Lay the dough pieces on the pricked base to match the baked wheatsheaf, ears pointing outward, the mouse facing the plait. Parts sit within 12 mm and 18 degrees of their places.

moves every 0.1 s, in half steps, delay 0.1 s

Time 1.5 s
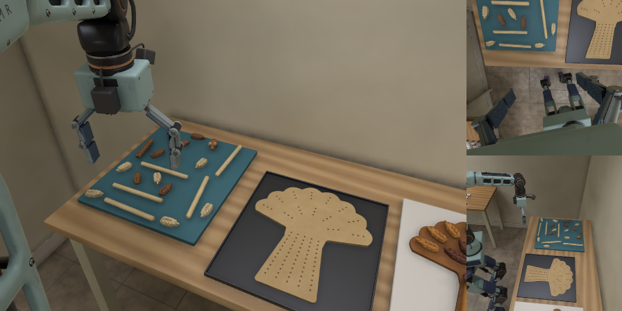C537 R460599373501600499599499486138e460516287

hold
R500502500
Re499490503
Re499478504
Re499470504
Re498468507
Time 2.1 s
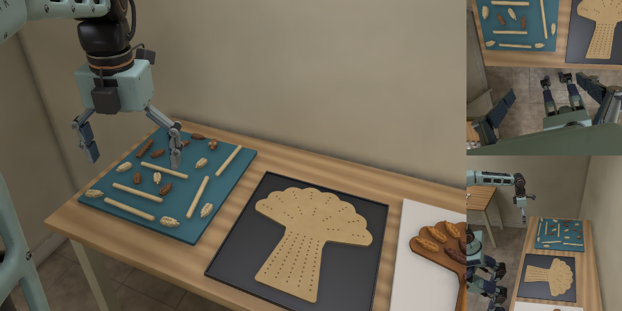C537 R460599373501600499599499486138e460512287

Re498470507
R500500500e498474507
Re499480504
R500498500
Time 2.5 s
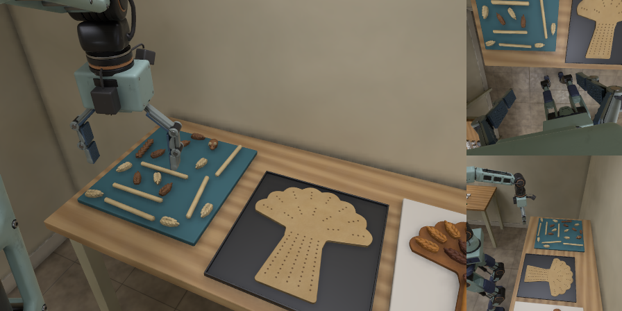C537 R460599373501600499599499486138e459506289

hold
hold
hold
hold
B503502497
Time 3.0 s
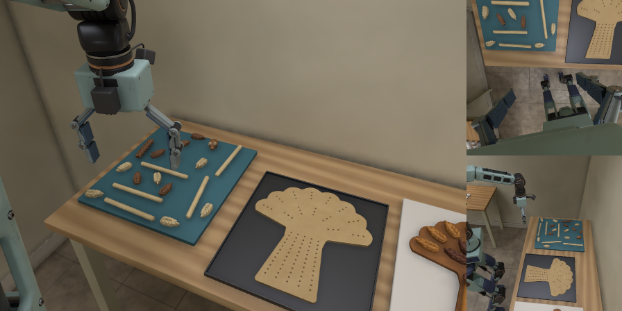C537 R460599373501600499599499486138e460506289

B512506488
B525512477
B537517465
B546521456
